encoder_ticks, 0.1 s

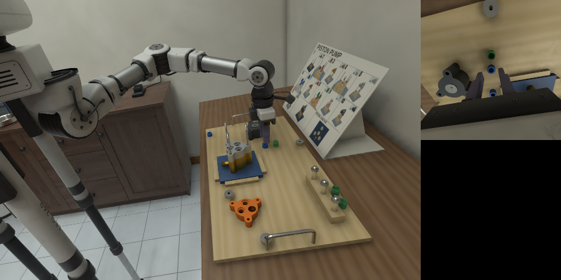R joints -39 98 100 94 83 80 -34, 774 -72 58, -1 0 -100, -35 -94 0, 33. Torso joints 601. Base. Camera 377 -665 504, 27 81 -52, 90 -41 -17
1610,3161,3188,3121,2987,2954,1659,33,601,0,0,2048

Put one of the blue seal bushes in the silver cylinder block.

1611,3155,3195,3122,2995,2946,1657,33,601,0,0,2048
